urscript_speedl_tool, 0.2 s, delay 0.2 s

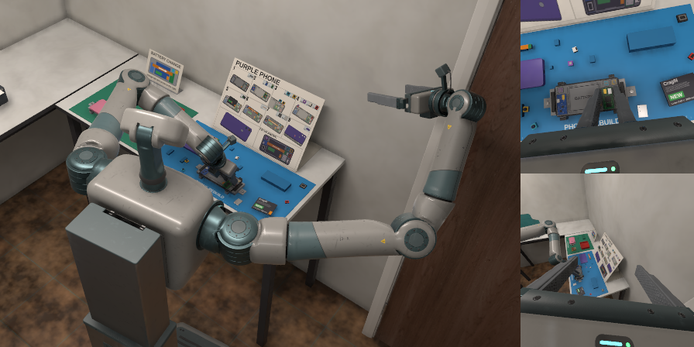R 411 944 1271, -49 44 75, 86 13 49, 128. L -33 1505 1461, 26 90 36, 80 0 -60, 27. Base. Camera 1537, 4 71 70, 100 -5 0

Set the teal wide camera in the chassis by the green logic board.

speedl(in_tool([0.000, 0.000, 0.000, 0.00, 0.00, 0.00]), a=5) # right
rq_move(0) # right
speedl(in_tool([-0.013, -0.151, -0.048, 0.16, -0.02, -0.33]), a=5) # left
rq_move(201) # left
set_base([0.000, 0.000, 0.00])
